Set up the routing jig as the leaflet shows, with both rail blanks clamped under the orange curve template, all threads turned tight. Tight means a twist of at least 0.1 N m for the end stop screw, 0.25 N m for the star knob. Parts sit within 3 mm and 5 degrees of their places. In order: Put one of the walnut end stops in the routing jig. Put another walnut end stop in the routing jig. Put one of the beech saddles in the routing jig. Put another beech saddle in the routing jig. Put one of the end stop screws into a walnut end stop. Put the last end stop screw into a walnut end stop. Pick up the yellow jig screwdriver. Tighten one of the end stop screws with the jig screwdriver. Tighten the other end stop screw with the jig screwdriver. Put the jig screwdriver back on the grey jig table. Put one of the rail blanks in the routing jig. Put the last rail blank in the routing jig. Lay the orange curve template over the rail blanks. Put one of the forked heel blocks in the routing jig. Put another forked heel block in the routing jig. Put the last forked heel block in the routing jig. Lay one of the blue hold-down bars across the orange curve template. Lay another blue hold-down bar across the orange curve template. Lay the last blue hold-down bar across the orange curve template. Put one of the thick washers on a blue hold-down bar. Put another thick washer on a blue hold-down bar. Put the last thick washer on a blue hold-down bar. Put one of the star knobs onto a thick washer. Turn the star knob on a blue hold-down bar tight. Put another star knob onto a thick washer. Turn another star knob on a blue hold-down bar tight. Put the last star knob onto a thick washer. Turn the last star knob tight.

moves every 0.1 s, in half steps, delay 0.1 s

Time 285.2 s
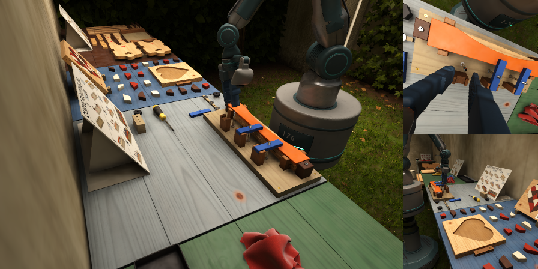C536 R536624462517597485544478413034e584486477

R432528593507498507500
R431530587506498509500
R437528574504498509500
R454522552504498509500
R465516534
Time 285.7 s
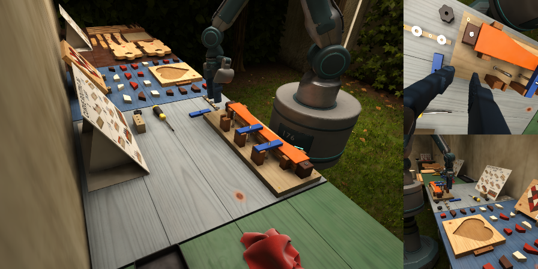C536 R519631483512599487546483413034e571492485

R471514525505498505500
R466518528503498507500
R458534537503498507500
R454548540503500507500
R466550528503500505500
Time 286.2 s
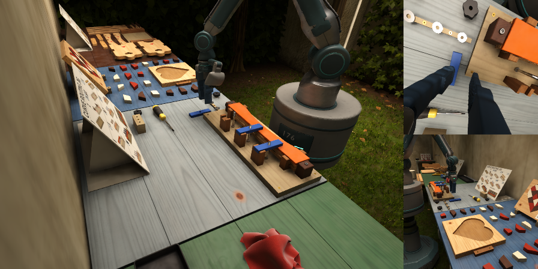C536 R510638491507599490548488413034e564497489

R483540515503500505500
R497520504
R502506500
hold
hold
